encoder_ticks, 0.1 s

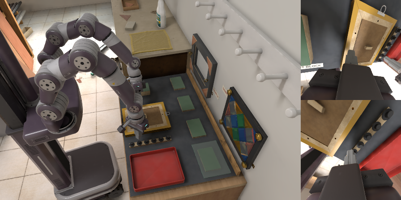R joints 19 19 29 108 0 24 -56, 374 -298 70, -1 0 -100, 61 -80 -1, 0. L joints -26 35 26 83 39 35 -12, 444 -89 71, -4 -38 -92, -10 -92 38, 0. Torso joints 635. Base. Camera 264 -912 923, 20 68 -71, 94 -33 -5
2265,2263,2382,3278,2047,2323,1408,0,1751,2449,2339,2988,2492,2444,1907,0,635,0,0,2048

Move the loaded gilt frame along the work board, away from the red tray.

2255,2280,2375,3257,2050,2335,1511,0,1722,2464,2297,2993,2331,2436,2058,0,635,0,0,2048
